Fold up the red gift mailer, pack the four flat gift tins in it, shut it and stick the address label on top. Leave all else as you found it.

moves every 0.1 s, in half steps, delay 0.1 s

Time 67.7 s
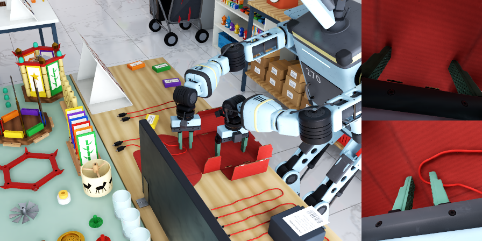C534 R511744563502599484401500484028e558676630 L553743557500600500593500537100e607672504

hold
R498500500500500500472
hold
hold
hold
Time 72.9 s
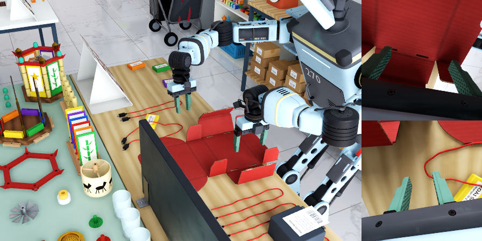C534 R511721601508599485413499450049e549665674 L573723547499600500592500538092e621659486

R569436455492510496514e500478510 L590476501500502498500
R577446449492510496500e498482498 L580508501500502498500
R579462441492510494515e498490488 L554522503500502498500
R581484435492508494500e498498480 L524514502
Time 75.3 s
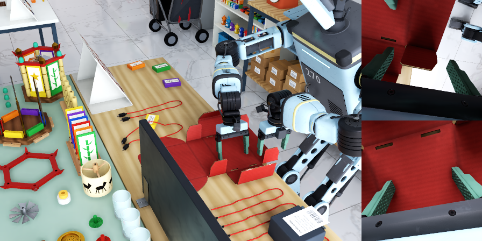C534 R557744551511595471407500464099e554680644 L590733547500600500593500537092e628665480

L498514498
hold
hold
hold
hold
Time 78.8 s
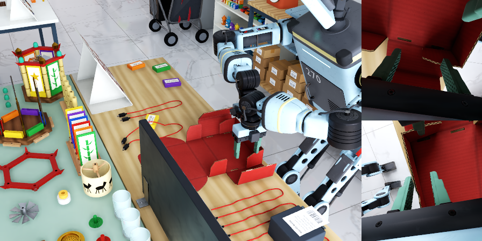C534 R574727561510595471407499464030e550671652 L565727537501600501593499536070e622662485

R508562504
R500544500
hold
hold
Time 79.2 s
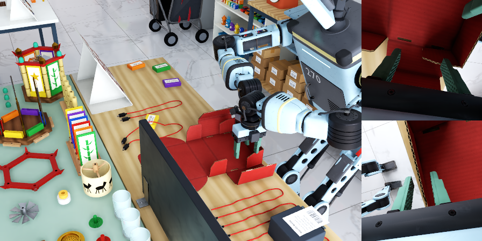C534 R575736562511595471407500464030e551677653 L565727537501600501593499536070e622662485

R498500498500500500470
hold
hold
hold
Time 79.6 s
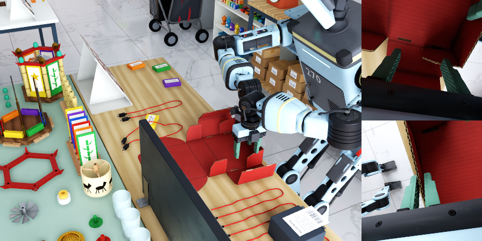C534 R575736562511595471407500464003e551676653 L565727537501600501593499536070e622662485

R498500500500500500500
hold
hold
R498502500 L480490492498500506504
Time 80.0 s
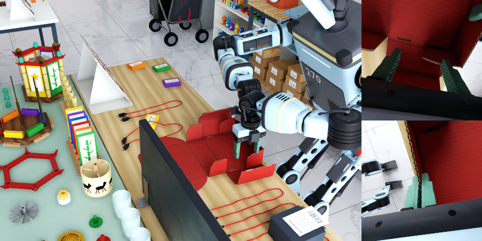C534 R575736562512595471407500464003e551677653 L565727537501600501593499536070e622662485

L458470483496500508512
R500504500 L434474475494500512500e482480516
R500506500 L418492469494500514507e474490524
L413506465494500514500e472502528
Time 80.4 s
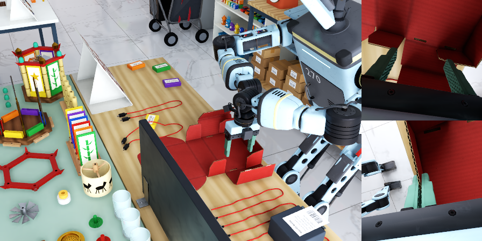C534 R575736562510595471407499464003e551677653 L552723532494600497593507536089e618660489

R500508500 L419516465494500514500e476510526
R500510500 L444534477496500514500
L474552490496500512500
R500512500e500498498 L492562496496500510500
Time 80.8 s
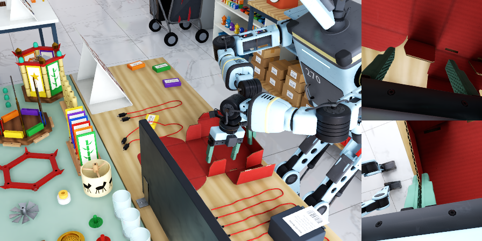C534 R575736562510595471407499464003e551677653 L540729527485599494592516536089e615664492

L500558500496500508500
L512534504
L522506508
L524486508502500498500
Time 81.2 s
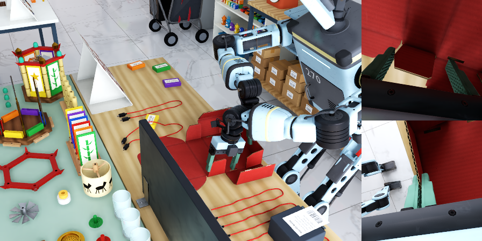C534 R575736562510595471407499464003e551676653 L542736528481598492591521535090e616667491

L526480508504500492500
R502512492 L530478504504500490500
R502512486 L534476501504500490495
R502512488 L538474505506500488500e510480488
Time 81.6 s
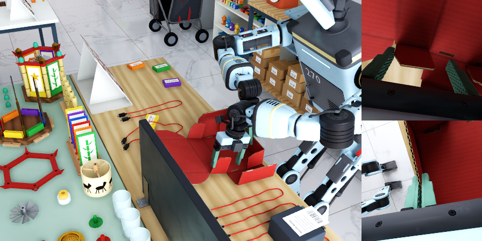C534 R576736561512595471407500463003e551676651 L547731528485599494592516536087e618664488

R498512492 L542478515508500484492
L546480519508500480500
L550490519506502478493
L550502519506502482500
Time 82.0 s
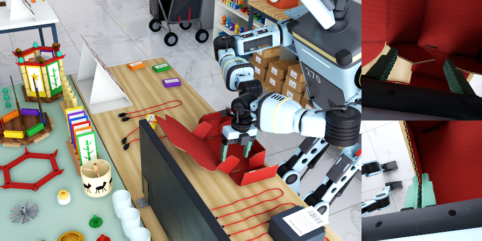C534 R576736560512595471407500462003e551676651 L555725531495600498593505536075e620661487

L550514519504500488495
L548526517
L540534517502500494495
L522530520
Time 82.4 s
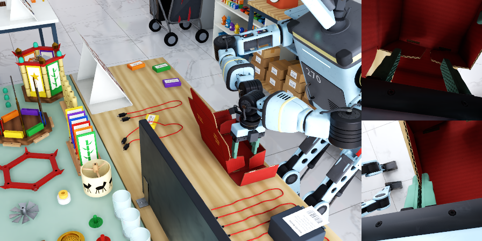C534 R576736560512595471407500463003e551676651 L564727535497600499593503536065e623662484

L500520524502500494495
L495520532e478504520
L494520530
L496520518
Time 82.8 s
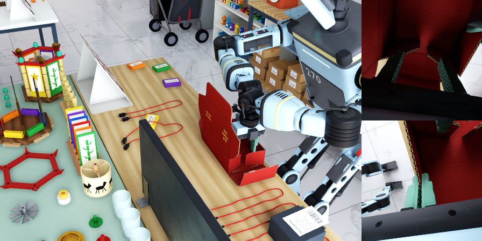C534 R576736560512595471407501463003e551676651 L563727540500600499593501536061e619662488

L498518508
hold
hold
R498508498500502502510 L500514504
R498504498500502502517 L500512504
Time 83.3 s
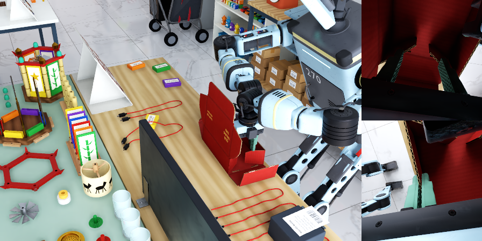C534 R576736560512595471407501463004e551676651 L563727541500600499593500537061e618662488

R498498498
R498490500500502502514
R498456500
R496420502500504500510
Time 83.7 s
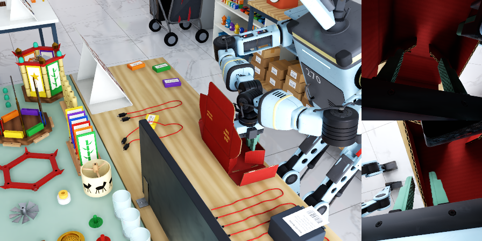C534 R576734560511595472407500464034e551674651 L563727541500600499593500537061e618662488

R490418510500516498500
R484436520500528494504
R480456524500534492500e494474530
R478472524500536492504e496480530
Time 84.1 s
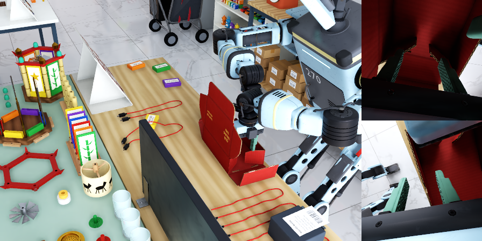C534 R573718563509595470403502478047e549667655 L563727541500600499593501537061e618662488

R476480522500536492500
R476484524502536492503
R478484524502536492500
R478484524500536492505
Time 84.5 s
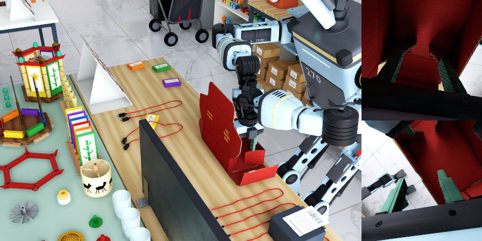C534 R568714568506595469400508505054e548665661 L563727541500600499593500537061e618662488

R476486524500534494500
R476486526502534494506
R474488526502536492500
R474490526500536492508
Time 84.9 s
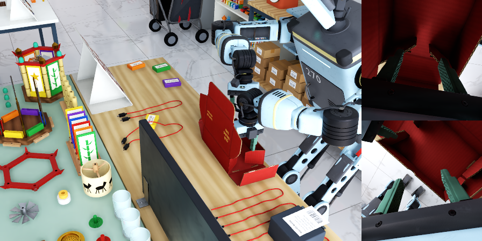C534 R563710573503595468406513531065e548664668 L563727541500600499593500537061e618662488

R474494528500536492500e499490532
R472496528500536492509
R470496528502534494500
R470496530502534494509
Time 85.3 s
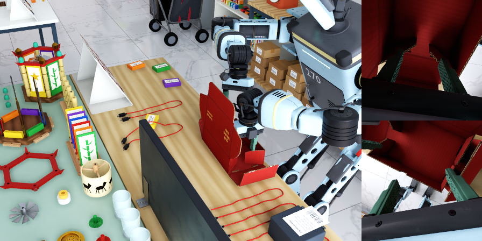C534 R558709579499595468419518556082e549662674 L563727541500600499593500537061e618662488

R470500530500536492500
R470500530500536492509
R470500530500534494500
R470504530500536492509
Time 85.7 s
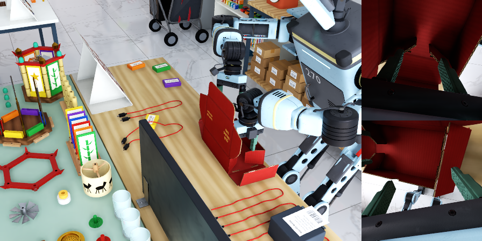C534 R551708586496595469438522575100e549662680 L563727541500600499593500537061e618662488

R470518528498534490500
R472536526494530490500
R484564514490518492500e511534532
R494586502486506492500e514546528
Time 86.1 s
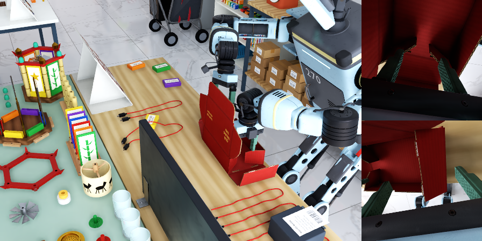C534 R545713591495594468459528587109e551667687 L563727541500600499593500537061e618662488

R500584494484500494500e512546518
R504568490486498496500
R504536492
hold
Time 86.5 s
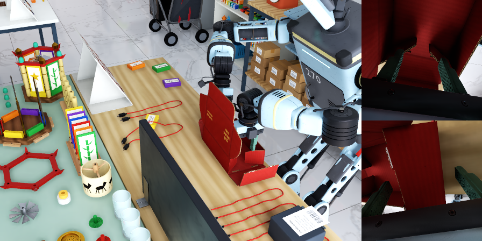C534 R546730590499591458461538584109e553675690 L563727541500600499593500537061e618662488

hold
hold
R504492486488498494495
R510482472476494490489
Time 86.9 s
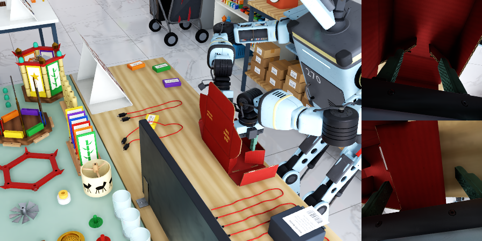C534 R547729588501589455461542582104e554676690 L563727541500600499593500537061e618662488

R510476472472494490500
R510474478470494490496
R508474482470494488500
R506476484472494488500
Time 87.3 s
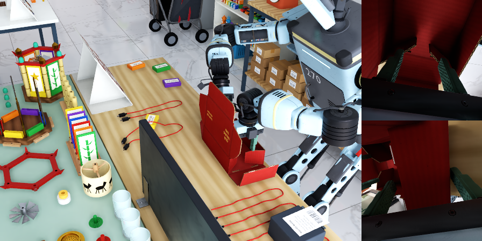C534 R549723583510577437462561569095e556680694 L563727541500600499593500537061e618662488

R506478482472494490500
R506482484472496490460
R500496496482498494460
R496508502492498498470 L500512504
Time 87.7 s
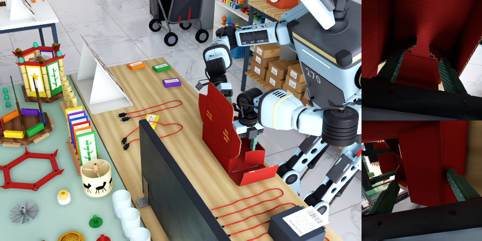C534 R549720582517565426464574557068e559684698 L563727541500600499593501537062e618662488

R498516500
R498518500
hold
hold
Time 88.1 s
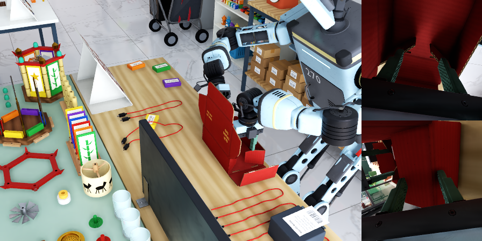C534 R548723584517564425464575556053e560685699 L563727541500600499593501537061e618662488

hold
R502508492514502504500
R502514490528506510495e477470468
R502518490534508513500
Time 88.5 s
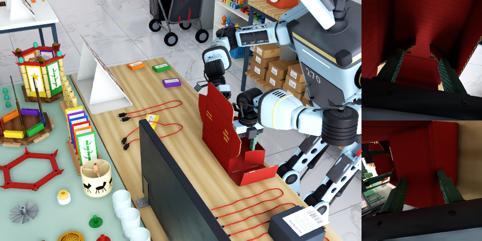C534 R548724583513572432462567564049e557682696 L563727541500600499593501537061e618662488

R502516490534506513500
R502518490534506513500
R500518490534508515495
R500520490534508515500
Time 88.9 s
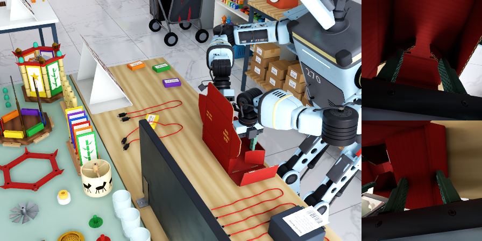C534 R548727583502588452460544580045e552676686 L563727541500600499593501537061e618662488

R500520490534508517494
R500522492530508518500
R498524492526508522489e491484442
R496528496524508526500
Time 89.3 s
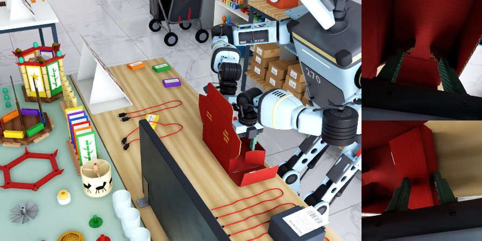C534 R547730582486596475461518590031e549672673 L563727541500600499593501537060e618662488

R494530496518508530490
R490528500509508534490
R488526504501506536490
R484530510493504536490
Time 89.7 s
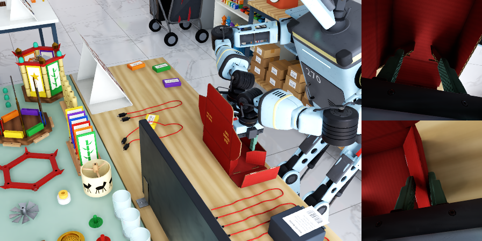C534 R546734583462591484463501593020e549672666 L563727541499600499593501537060e618662488

R480534514489502534495
R482530512494502522500
hold
hold
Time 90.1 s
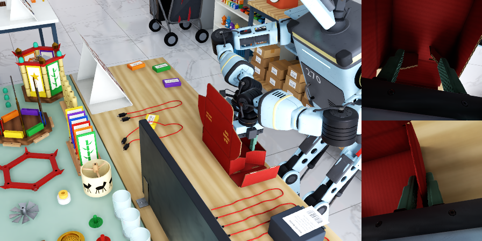C534 R545737583449583478463501593016e550676668 L563728542500600500593500537060e618662488

hold
hold
R498500500500500500500 L498500500500500500500
hold
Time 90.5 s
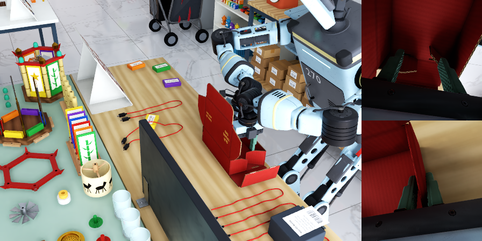C534 R545738583449583478463502593016e550676668 L563727542501600500593499537060e618662489

hold
hold
hold
R496504504502502502500
R494506508
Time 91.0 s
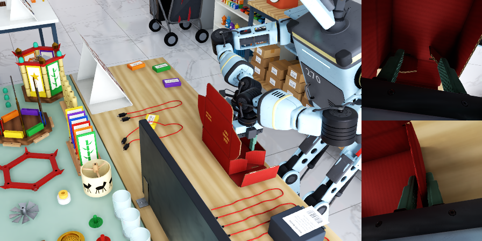C534 R545738584449583478463501593016e550676668 L563727542500600500593500537060e618662489

R494506508502502502500
R496506504502502502500 L500502500
hold
hold
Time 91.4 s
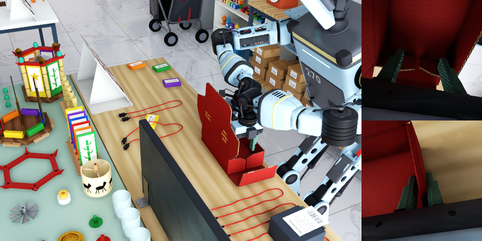C534 R544738584448583479463501593016e550676668 L563728542500600500593500537060e618662488

hold
hold
hold
R498506502502502500492
R498506506502502502500
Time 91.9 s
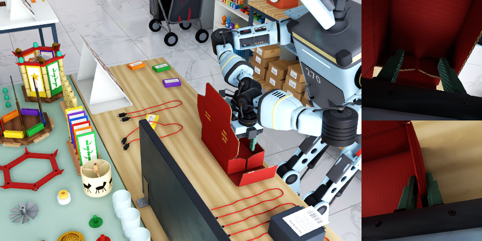C534 R544738584448583479463500593016e550676668 L563728542500600500593500537060e618662488

R496510508500500504500
R498518506
R498528504
R498534504
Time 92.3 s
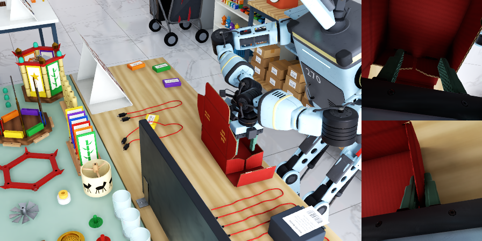C534 R544739585446581478463501593011e550677669 L563727542500600500593500537060e618662488

R498534502
R500536502
R498542502
R498546502
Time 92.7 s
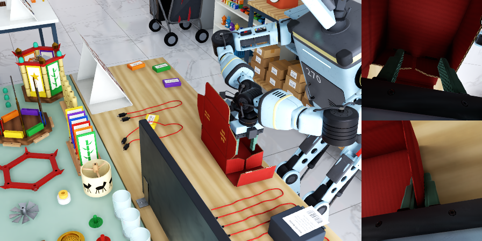C534 R544741585447582479464500593010e550678669 L563727542500600500593500537060e618662489

R498550502
hold
R496548502500500504500
hold
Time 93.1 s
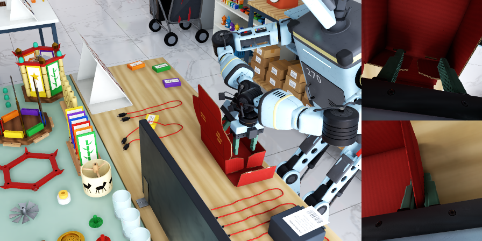C534 R544741585449583480464500593010e550679668 L563728542500600500593500537060e618662489

R494544500498500508496
R494544500498500508508
hold
hold
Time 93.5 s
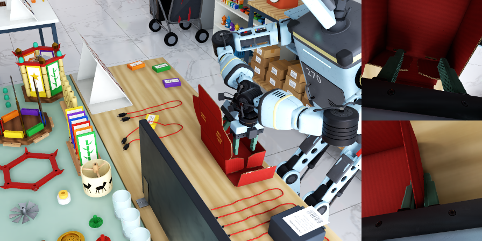C534 R544742585449584480464500593009e550679668 L563727542500600500593500537060e618662488

R494546502e504518494
Re504520494
R494548500
hold
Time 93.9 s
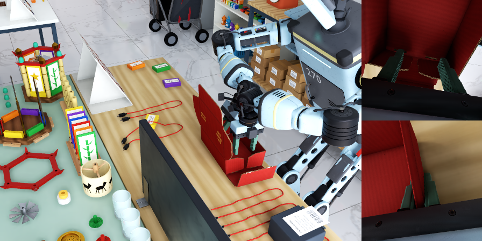C534 R544742585450584480464500593010e550678668 L563727542500600500593500537060e618662488

hold
hold
hold
hold
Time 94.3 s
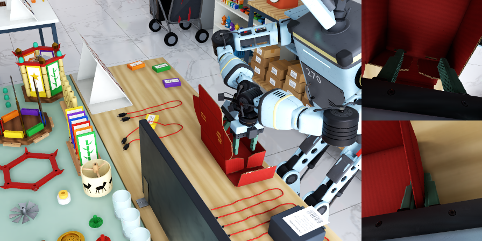C534 R544742585450584480464500593010e550678668 L563727542500600500593500537060e618662488

hold
hold
hold
hold
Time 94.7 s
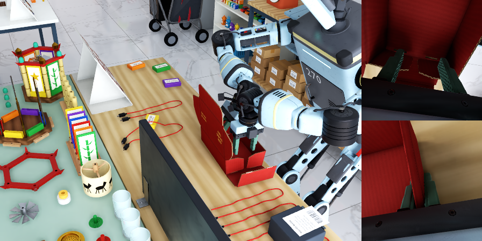C534 R544742585450584480464500593010e550678668 L563727542500600500593500537060e618662488

hold
hold
R492548502
hold
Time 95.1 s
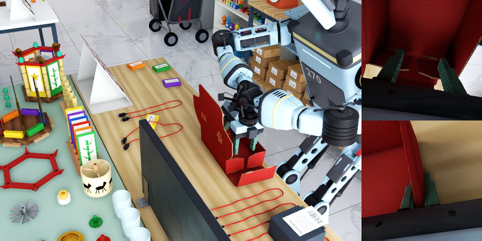C534 R544742585450584480464500593010e550678668 L563727542500600500593500537060e618662488

hold
R492550502
hold
hold
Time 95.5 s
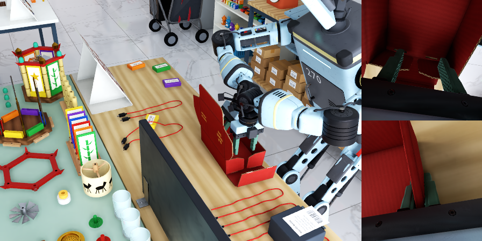C534 R544742585450584480464500593010e550678668 L563727542500600500593500537060e618662488

R492542502 L502472490502492500500
R492534502 L506444482502482502507
R492526502 L508452480504472502500
R492518500 L506476484506466502511
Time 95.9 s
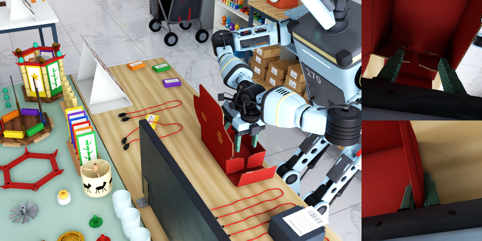C534 R544742585450584481464500593010e550678668 L565720539498600501589501545066e622659485

R494510500 L504490486506464502500e520490484
R494504500 L504492486506464502505
L506494486506464502500
L506496486506464502504
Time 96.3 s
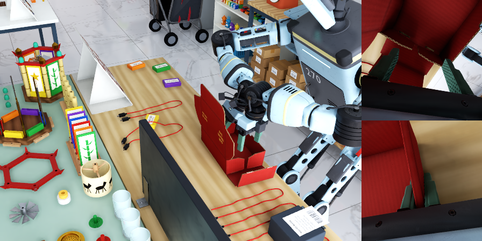C534 R544741585448583480464500593010e550678668 L566717536496600505574500567076e626658481

L504496488504464502500
L504496488504462502505
L506496486506462502500
L506496486506464502504
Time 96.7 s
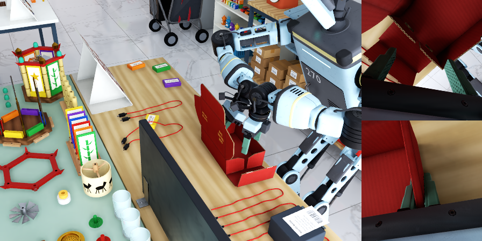C534 R544741585448583480464500593010e550678668 L567715533492599507552499585085e631658478

L504496486506464502500
L504496486506464502505e516494490
L506496486506464502500
L506496486504464502504
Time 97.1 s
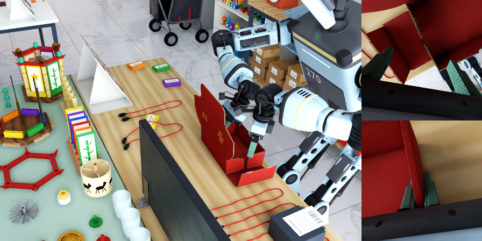C534 R544741585448583480464500593010e550678668 L569714530488599508527495596094e635657476

L504496486504464502500
L504496486506464502505
L504498486506464502500
L504500486506464502504
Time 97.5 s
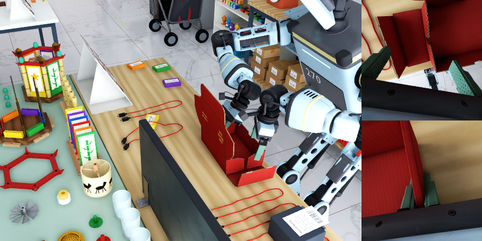C534 R544741585448583480464500593010e550678668 L570713527484598508499492600103e639658473

L504504486506464502500
L504514486506466502500e520502490
L504538492508472504500e518512492
L502562498508478504500
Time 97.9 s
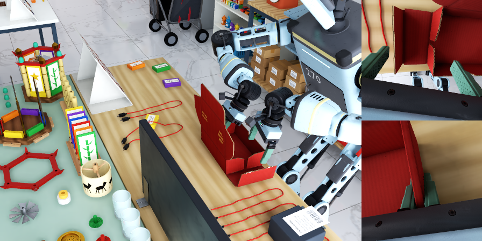C534 R544741585448583480464500593010e550678668 L571715525480598508474487596107e643659472

L500576504506488502500
L496576508506498502500
L494574512
L496568512504502502500
